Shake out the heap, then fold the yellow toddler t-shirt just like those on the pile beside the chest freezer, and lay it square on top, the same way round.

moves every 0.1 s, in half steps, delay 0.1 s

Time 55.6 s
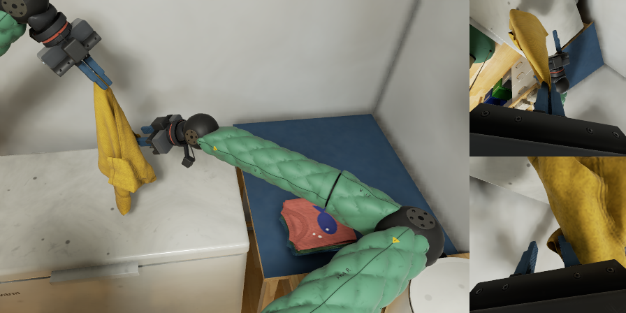C546 R438670430416542534462500407040e586643337 L434615411546588506564462567003e311638376

hold
hold
hold
hold
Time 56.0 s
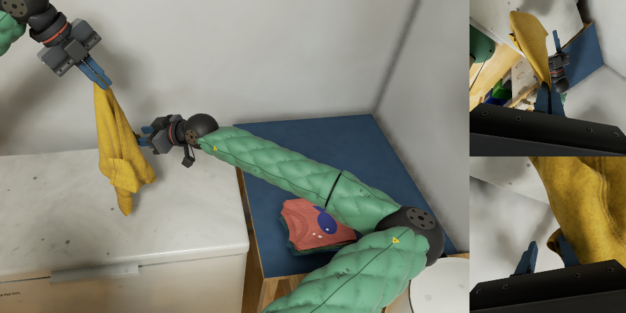C546 R438670430416542534462501407040e586643337 L434615411546588506564462567003e311638376

hold
hold
hold
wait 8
R479506504
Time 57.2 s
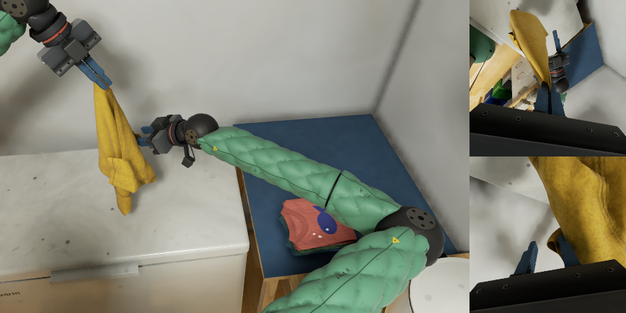C546 R438670430416542534462500407040e586643337 L434615411546588506564462567003e311638376

R463514508e471512536
R470510504499500501500e477510528
hold
hold
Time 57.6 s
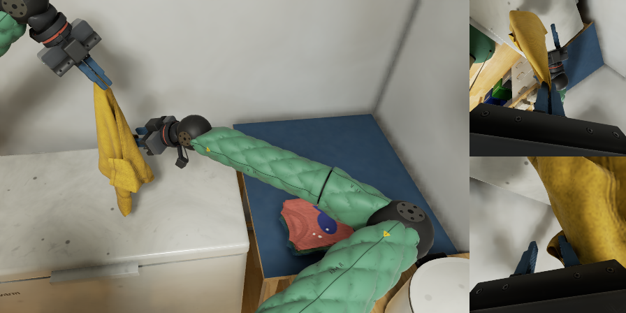C546 R433672432416542534462500407040e583644340 L434615412546588506564462567003e311638376

hold
hold
hold
hold
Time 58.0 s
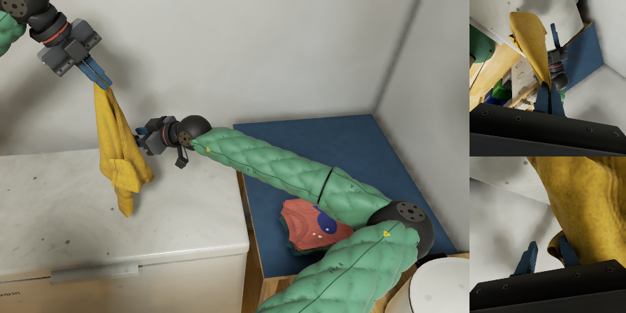C546 R433672431416542534462500407040e583644340 L435615411546588507564462567003e311638376

hold
hold
hold
hold
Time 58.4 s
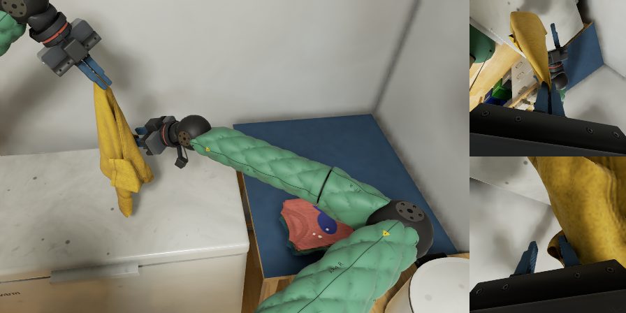C546 R433672431416542534462500407040e583644340 L434615412546588506564462567003e311638376

hold
hold
hold
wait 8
R494494497511496495492
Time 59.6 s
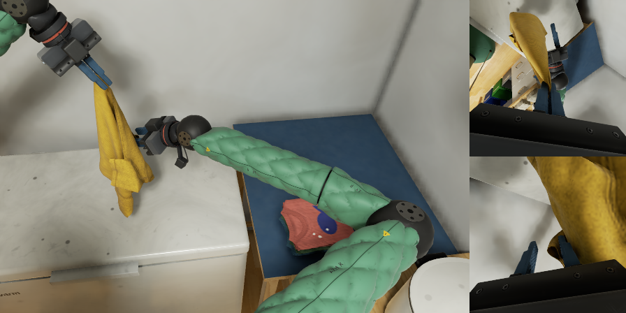C546 R433672431416542534462500407040e583644340 L434615411546588506564462567003e311638376

R490490496521492491483
R489490491523490489500
R492494489521488491491
R495496489520490492500
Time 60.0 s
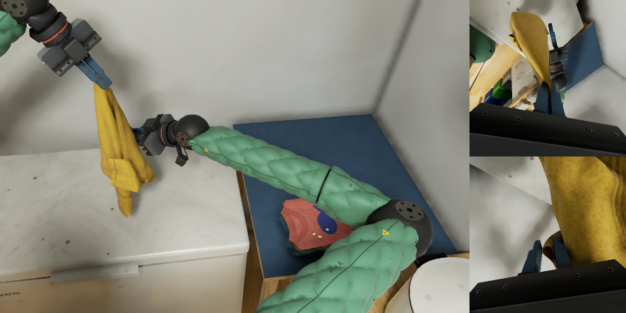C546 R432671431416542535469515406014e583644341 L434615411546588506564462567003e311638376

R495498489516492493493
R495498489510496496500
R495498489504498499504
R495498491
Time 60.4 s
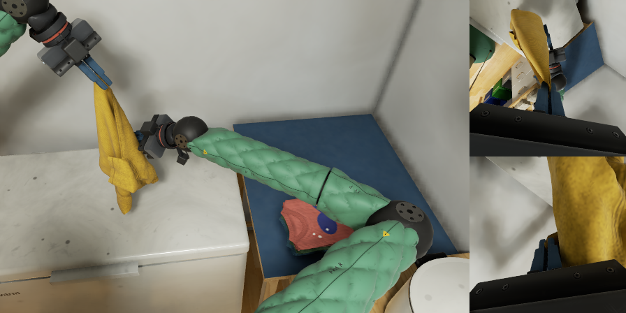C546 R432671429416542535474526407004e583644340 L434615411546588506564462567003e311638376

hold
R496498496499500499495
hold
hold
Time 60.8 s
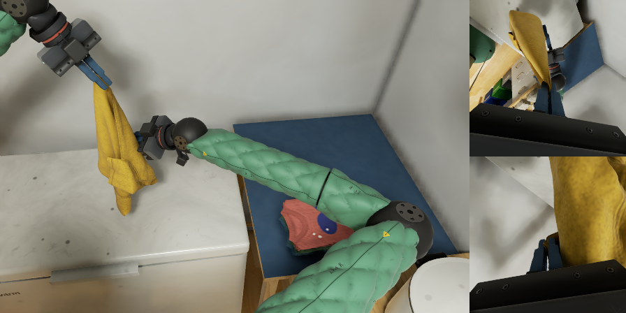C546 R431671428416542534475525407004e583644340 L434615411546588506564462567003e311638376

hold
hold
hold
hold
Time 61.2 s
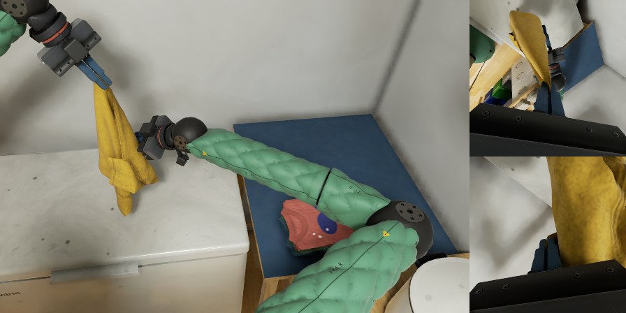C546 R431671428416542534475525407002e583644340 L434615411546588506564462567003e311638376

hold
hold
hold
hold
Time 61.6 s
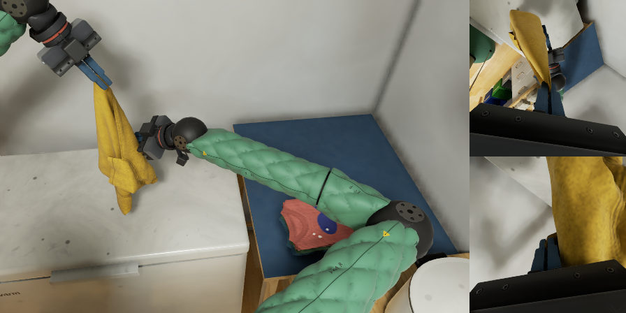C546 R431671428416542534475525407002e583644340 L434615411546588506564462567003e311638376

hold
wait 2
R497496500497494497500 L500498492501502501500
R500496503494486494500 L503502486501504504500
R500494506493478490500 L507504482503506506500
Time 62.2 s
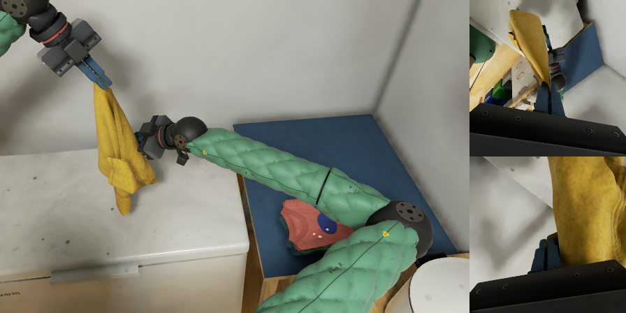C546 R431671429416544531478524406002e582645341 L435615411546589506565462566003e312638376

R501492507493470487500 L509508478503508509500
R501490507493466484500 L509508475504508510500e510488504
R503488509493466484500 L509508475504508510500e503478503
R503484506496468484500 L509506475504508510500e500472503
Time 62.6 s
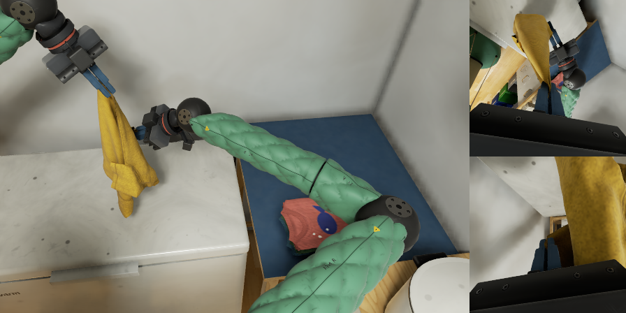C546 R432670431416553510502520402002e576645348 L437618407540591506571465561003e313634377

R504484504497468483500 L509508475503510509500e503476503
R504484504497468483500 L509506475503510509500
R507482504497468483500 L509506475505508509500
R508482503499468482500 L510508476505508509500e513484504
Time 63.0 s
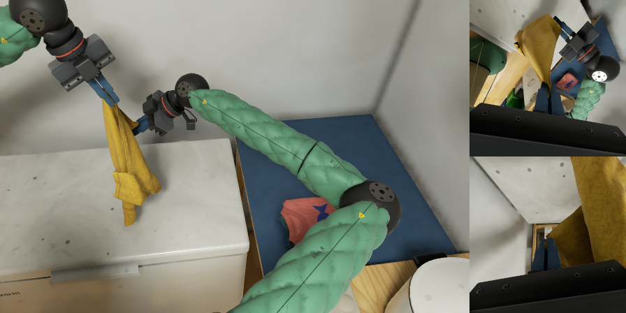C546 R434668432422562491524517405002e571643354 L440620402535593506577468556003e313629377

R506480503502468482500e467490529 L510506476504510510500e508476503
R507480502503468483500e451476544 L509506475504510510500e507474504
R507480502502468482500e467482529 L509508475503510509500e508476503
R507476502505470482500e453472540 L508506476503508509500e510484502
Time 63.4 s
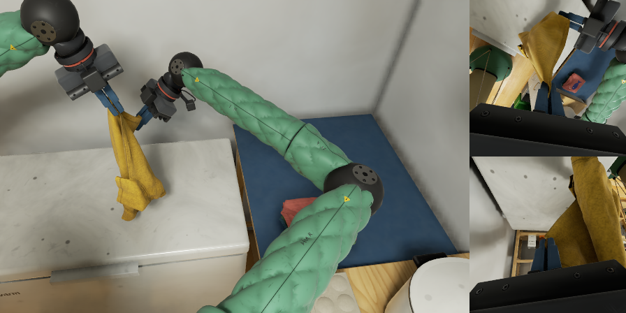C546 R436664434436572473551513415002e562637363 L443622397528596507583472548003e315622378

R507476502506468483500 L509508475504508510500e520492506
R508474503506468483500 L509506475504510510500e515484505
R510478499507468485500 L509510475504510510500e514478503
R507474499509470486500 L510506476505510509500e510474502
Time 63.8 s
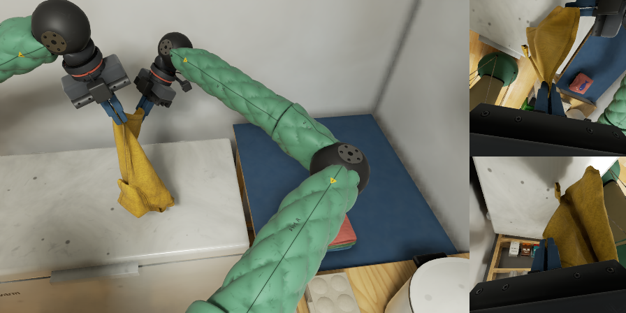C546 R438660435453580463571508430002e554630369 L445625392521597508588477542003e317616378

R510472499510470485500 L512506475505508509500e513472502
R509476497512470486500 L509508475503508509500e517484503
R507470499513468488500 L509506478503510509500e518492505
R509472497512468489500 L509508478503510509500e517486503
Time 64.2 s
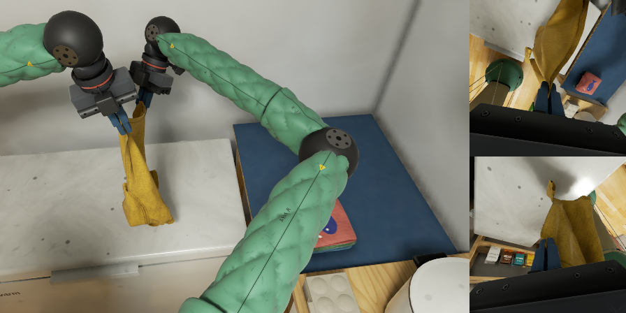C546 R441654435470587461585506448002e549623372 L448627388515598510592482535003e321610379

R507470499512470489500 L509506478504508510500e516476502
R504466501513470490500 L506502480505508509500e516468499
R501460507514470492500e467458515 L503502486505510509500e510472499
R494458511516470493500e466438513 L499498493504510510500e511482500
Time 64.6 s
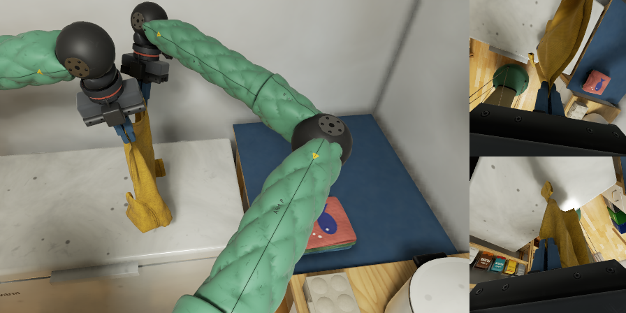C546 R443648436486592464595503470002e545615374 L450629384509599512595488529003e323602378

R491454514519468493500e464430512 L496496496503510509500
R493456515517470495500e467438509 L496498499503508509500e507486499
R494454514516470496500e470452507 L494498500504508510500e506474497
R493452513517470497500e472454505 L496494499505510509500e506468494
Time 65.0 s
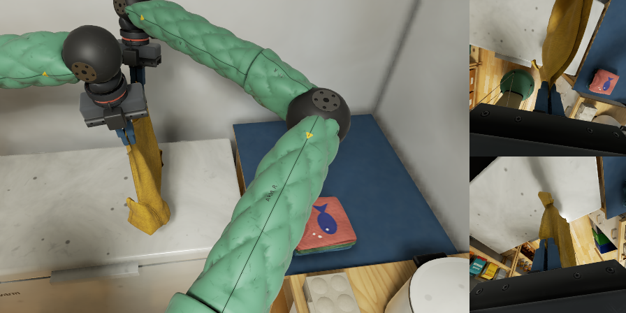C546 R442639440497597474600502493002e541600374 L450630384503599514597494522003e325596378

R491454508516470499500e476452501 L497496497505510509500e506472494
R493460504514476500500e480464502 L497496497504508507500
R494472503510484499500 L497496497503504506500
R496484501506492500500 L497496497
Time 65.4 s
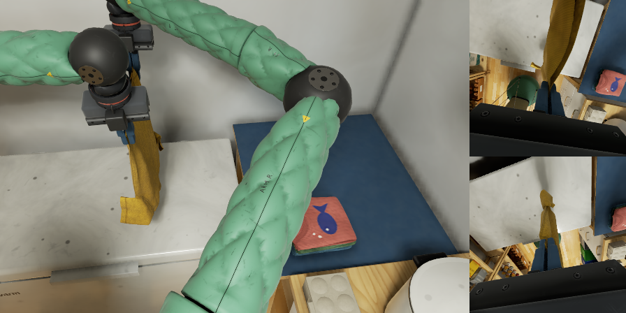C546 R441630442501599485599501513002e539591373 L449629384498599517599499516003e326590377

hold
R499498499500498500500
hold
hold
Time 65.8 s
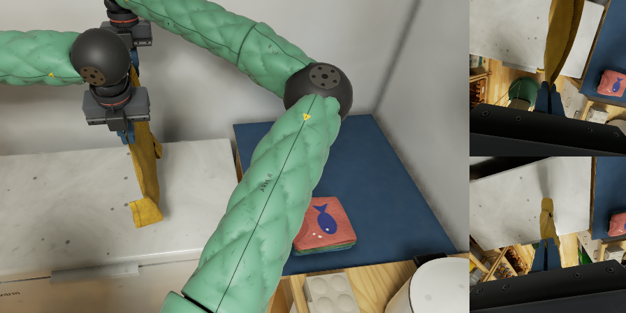C546 R440630442502599486599501516002e539591373 L449629384497598517599500516003e327590377

hold
hold
hold
hold
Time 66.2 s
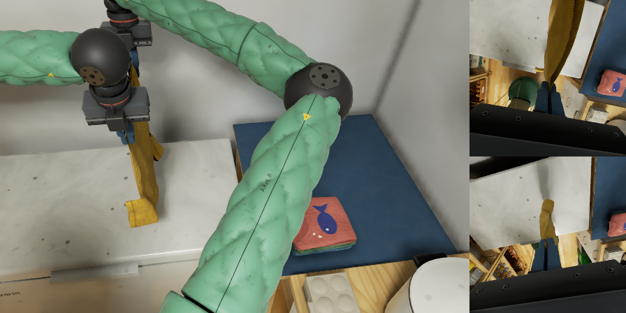C546 R440629442502599486599500516002e539591373 L449629384497598517599500516003e327590377

hold
hold
hold
hold
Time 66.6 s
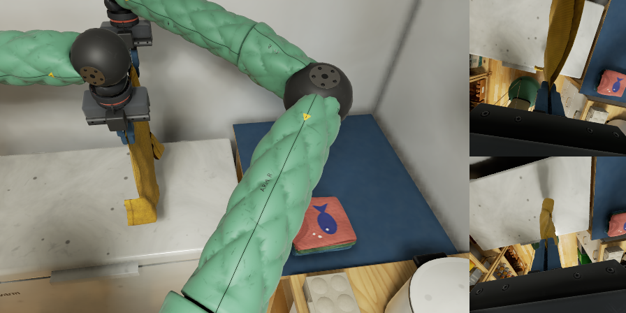C546 R440629442502599486599500515002e539591373 L449629384497598517599500516003e327590377

hold
hold
hold
hold
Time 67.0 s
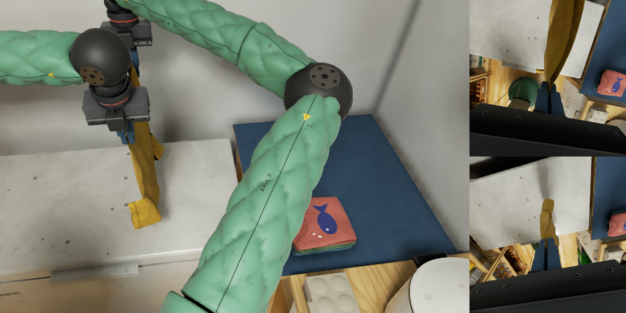C546 R440629442502599486599500516002e539591373 L449629384497598517599500516003e327590377

hold
hold
hold
hold
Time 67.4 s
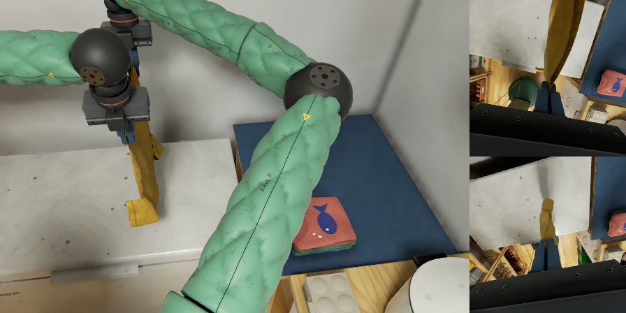C546 R440629442502599486599500515002e539591373 L449629384497598517599500516003e327590377

hold
hold
R500492508503500500500 L503494500493502498500
R502486520507500499500 L507490504487502498500
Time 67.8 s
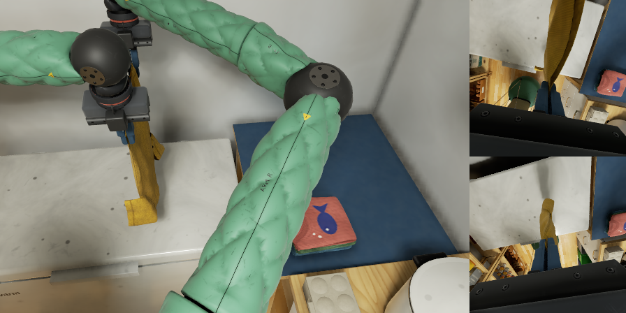C546 R441629443502599487599500515002e539591373 L450629384498599515599500515003e327591377

R505486523506500500500 L507486513
R498484518503500500500 L498482516
R459470506 L460470505e465494489
R435466493 L437468492e437460472
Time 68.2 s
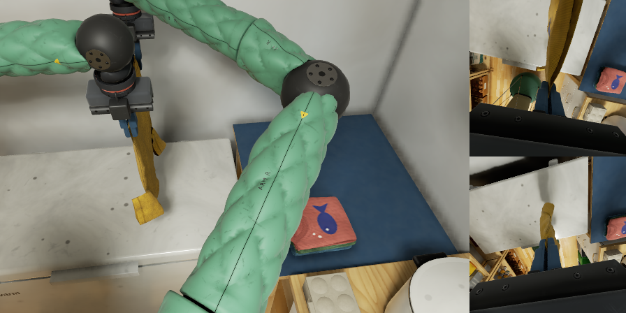C546 R439626448501599489599500515002e535589374 L448626387498599512599500515003e324590376

R513506499 L513506499e517468495
R620554512 L620554512
R589532509e541532488 L588534507
R448464492e433480528 L451466492
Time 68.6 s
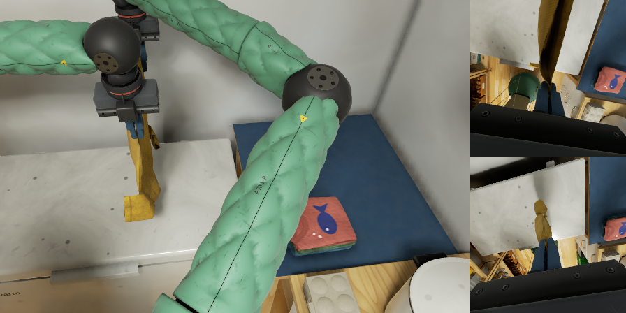C546 R449631449501599489599501515002e542593372 L458630388497599512599501515003e334586377

R376438481e402464539 L381440484
R476498490e494510506 L479500493
R599550502e580550473 L599552502
R569518500 L567520497
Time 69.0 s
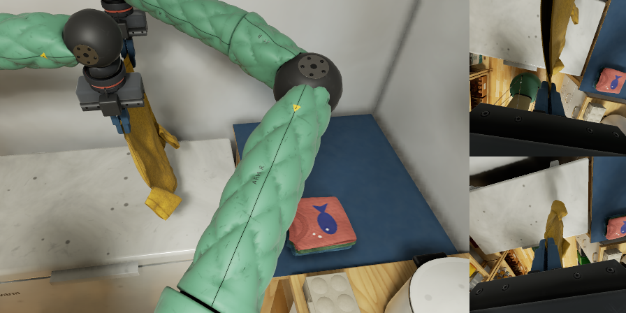C546 R443629448503599490599498515002e542591371 L453629388500599512599499515003e332585377

R439456492 L442458489
R405454491 L414452491
R514518506 L518518507
R606552512e574546476 L606554512
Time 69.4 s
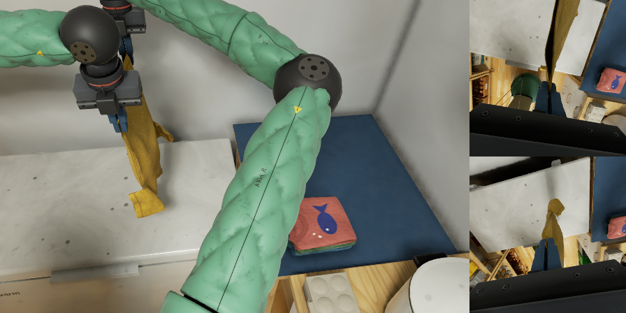C546 R440626447503599490599498515002e537590373 L449626387500599512599499514003e327585375

R562522504e524518493 L565524504
R472480491 L476482492
R441470488 L446472488
R458482488
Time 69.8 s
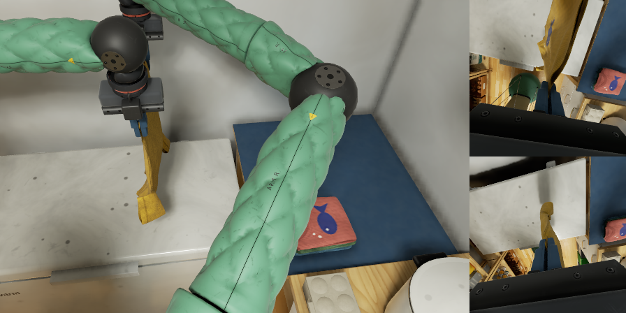C546 R445628449501599489599501515002e539591373 L454628389498599512599500515003e329585376

L489494491
L507500499
hold
hold
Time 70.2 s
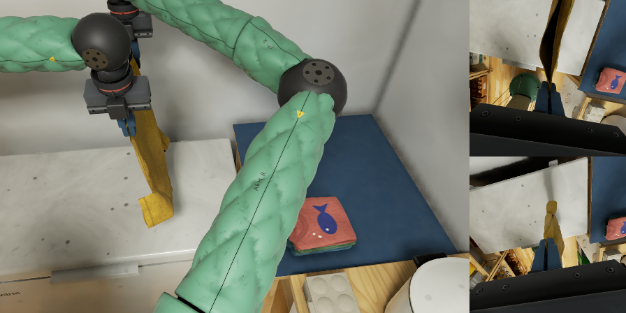C546 R441626447502599490599500515002e538590373 L450627387499599512599500515003e327585375

hold
hold
R487492493 L487494493
R487494493
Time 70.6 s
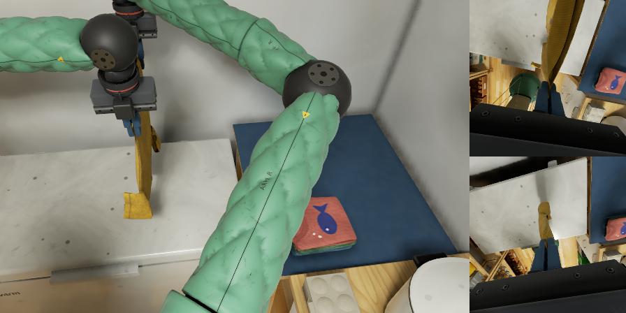C546 R442627448502599490599500515002e537590373 L451627387498599512599500515003e327585375

L496496496
R501498499
hold
hold
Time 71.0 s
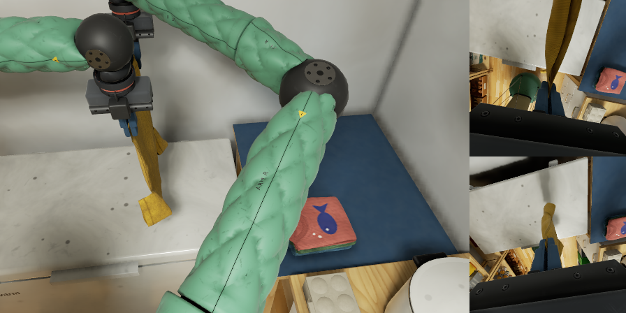C546 R442627448502599490599500515002e538590373 L451627387498599512599500515003e327585375

hold
hold
hold
hold
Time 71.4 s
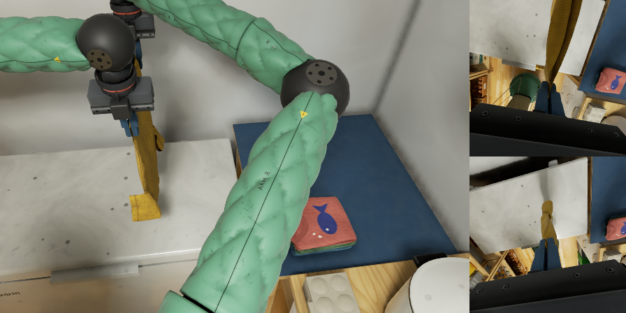C546 R441627448502599490599500515002e537590373 L451627387498599512599500515003e327585375

hold
hold
hold
hold
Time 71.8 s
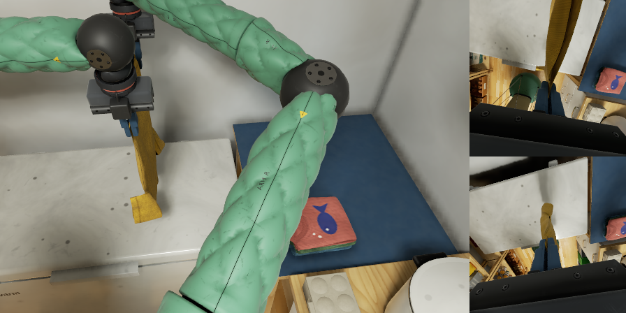C546 R442627448502599490599500515002e537590373 L451627387498599512599500515003e327585375

hold
R496496496
hold
hold
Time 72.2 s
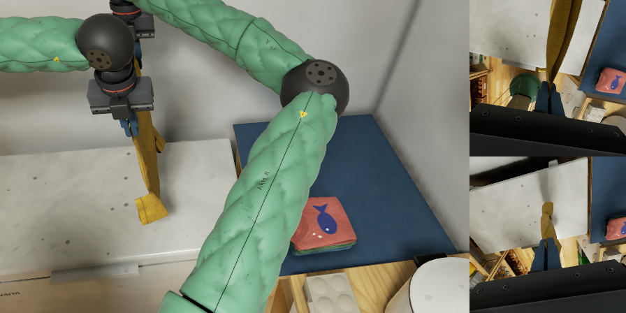C546 R441627448502599490599500515002e537590373 L451627387498599512599500515003e327585375

hold
hold
hold
hold
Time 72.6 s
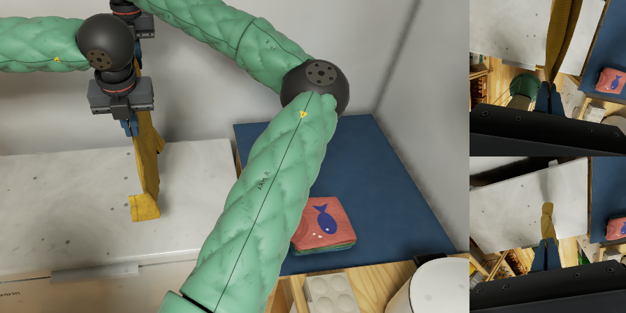C546 R442627448502599490599500515002e537590373 L451627387498599512599500515003e327585375

hold
hold
hold
hold
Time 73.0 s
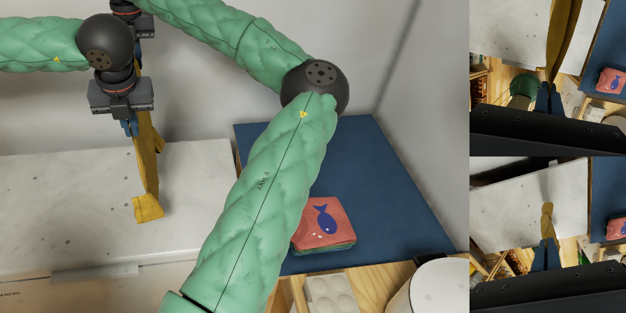C546 R441627448502599490599500515002e537590373 L451627387498599512599500515003e327585375

hold
hold
hold
hold
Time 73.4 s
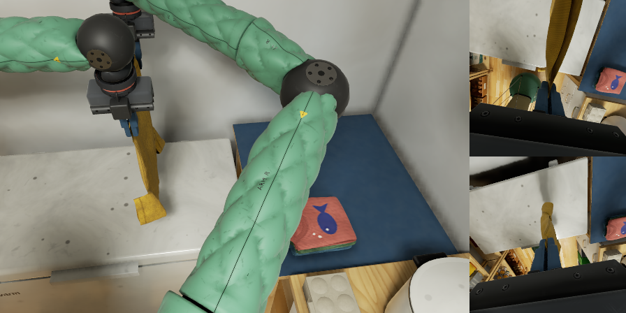C546 R441627448502599490599500515002e537590373 L451627387498599512599500515003e327585375

hold
hold
hold
hold
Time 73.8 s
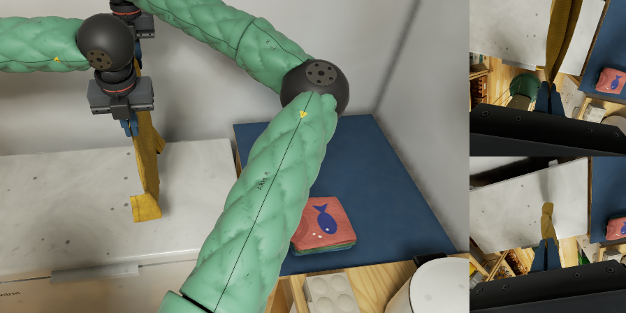C546 R441627448502599490599500515002e537590373 L451627387498599512599500515003e327585375

R501496499 L501496499
R520494506 L521494505497500500500
R544494516 L542492512497498500500
R567494527501498501500 L566494522
R581494533 L583494528500500500500
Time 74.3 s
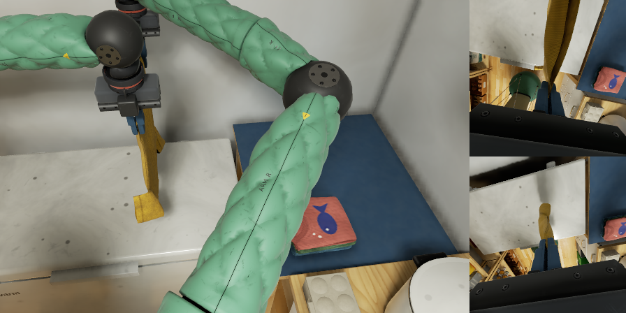C546 R448626451502599490599500515002e542591371 L457626390498599510599500516003e337584377

R590494536e517508492 L591494534499500499500
R591494537503500500500 L590496536499500499500
R588496537 L588498537
R588500537503500497500 L588500537
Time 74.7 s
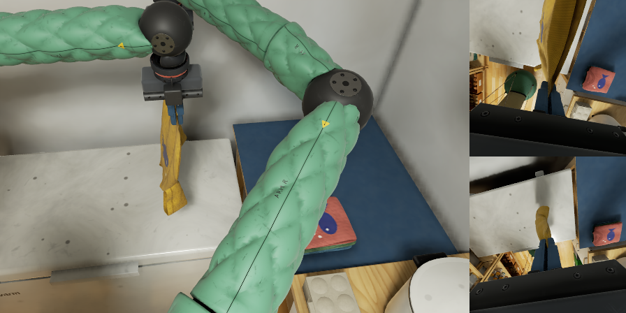C546 R469626460500600491599501516002e549592368 L478626398498600508599501516003e357585379

R584504533 L584504533499500499500
R573508527503500500500 L574508525
R559516521503500500500 L559516518
R541522511 L541522511499502499500
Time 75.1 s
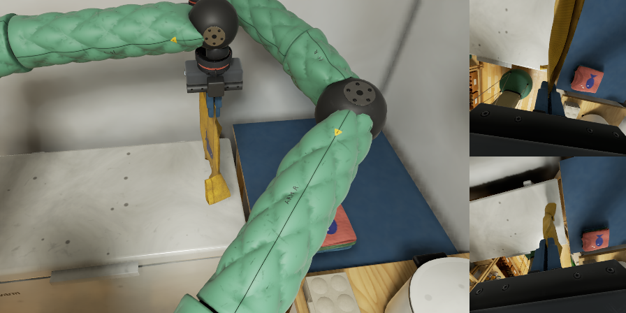C546 R487628467500600492599501515002e553595365 L496628406498600507599501516003e374587379

R523528503e500518503 L523528503
R508532500503500500500 L508532500
R493536498 L494538497500500500500
R482542495503498500500 L483542494499500499500
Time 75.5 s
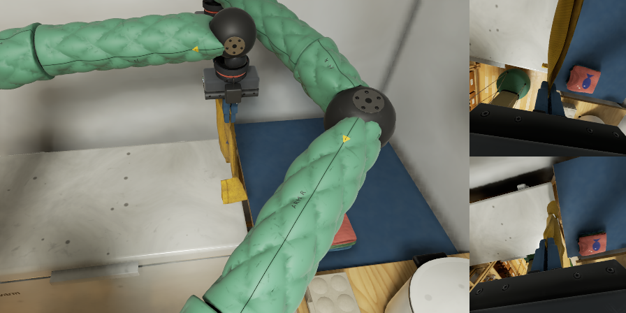C546 R492636469501600493599500515002e556598364 L501636407499600506599500515003e377591380

R469546494504498496500 L470546492499500496500
R459548492503500492500 L458548491499500493500
R446548490503500492500 L446548490499500490500
R438550490503500492500 L438550490499500490500
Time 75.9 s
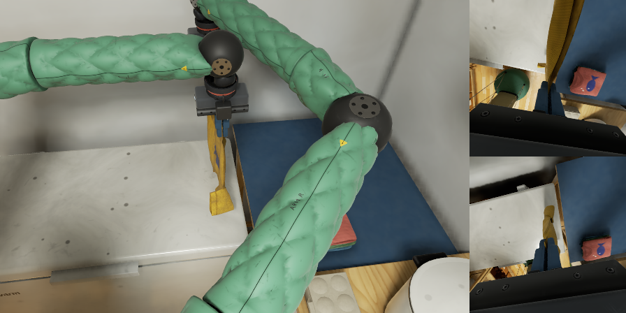C546 R485647468505600496599496516002e554602367 L494647406503600506599496516003e365598382

R432554487503500492500 L432556487499500490500
R430556487503500492500e453522534 L431558486499500490500
R428564486503500492500e448522536 L428564486497500491500
R422566486503498492500 L424566487499502493500
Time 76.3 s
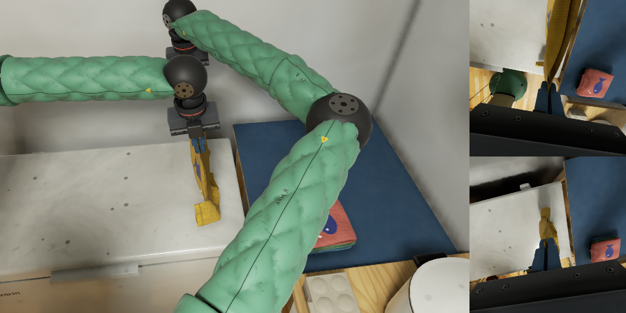C546 R470660466511599498598489515002e547605372 L480660404510599505598489516003e346608384

R424568487503498492500 L422568486500502492500
R422566489503500492500 L422568486499500490500
R421570487504500490500 L421570484499500490500
R425566486504500490500 L425566486500500492500
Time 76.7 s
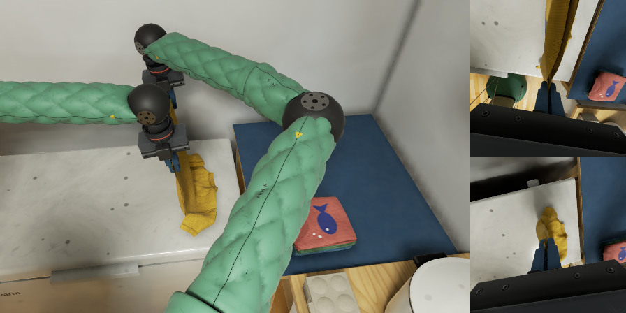C546 R456673464516599500597484515002e539609377 L465673401516599505597483516003e331617382

R454538489 L455538491500500494500
hold
hold
L504496496
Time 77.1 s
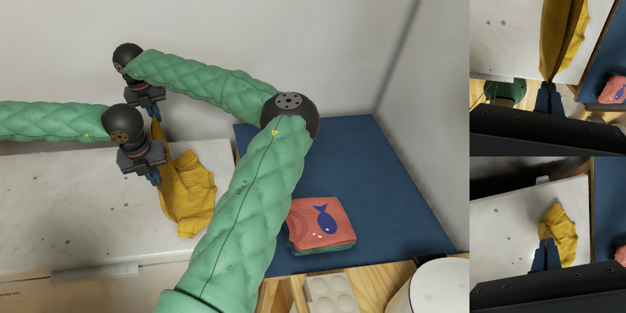C546 R445683462521598502597479515002e532612380 L455683400520598504597479516003e320624379

hold
hold
R494498500 L496498501
R499498501 L497498503
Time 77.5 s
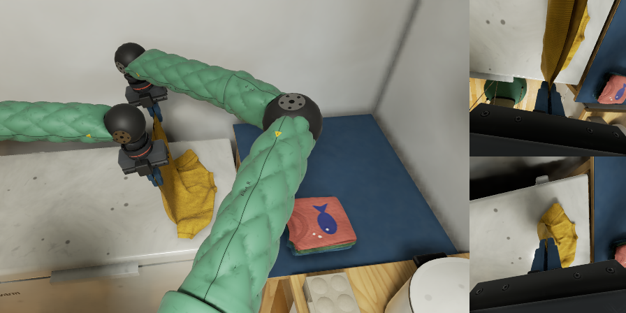C546 R445683462520598502597480515002e531613380 L455683400520598504597479516003e319624379

hold
hold
hold
hold
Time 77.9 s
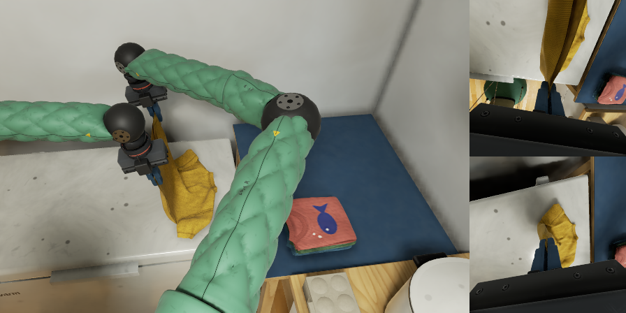C546 R446683463520598502597480515002e531613380 L455683400520598504597479516003e320624379

hold
hold
hold
hold
